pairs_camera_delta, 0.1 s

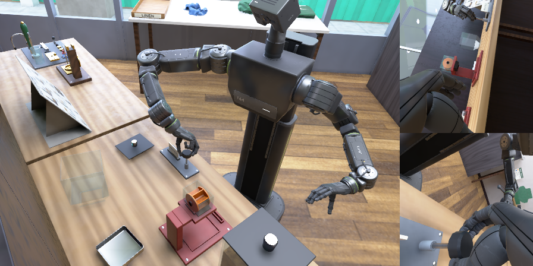R -51 81 1117, 2 96 27, 99 -6 14, 34, tips 13 15 104, 20 62 106, 6 61 105, -8 34 52, -17 33 47. L 435 266 1020, -50 87 1, 85 49 18, 81, tips 13 10 103, 18 -89 104, 3 -90 105, -11 -90 102, -24 -88 86. Camera 880, 5 -76 -64

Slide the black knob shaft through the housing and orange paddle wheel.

R: position x=+1 y=-21 z=-18 rotation rx=-0.1 ry=+0.0 rz=+0.0 grip=-15 thumb thumb_x=+1 thumb_y=+17 thumb_z=-4 index index_x=-1 index_y=-10 index_z=-2 middle middle_x=+0 middle_y=-8 middle_z=-2 ring ring_x=+0 ring_y=+0 ring_z=+0 little little_x=+0 little_y=+0 little_z=-1 | L: rotation rx=+0.0 ry=+0.0 rz=+0.0
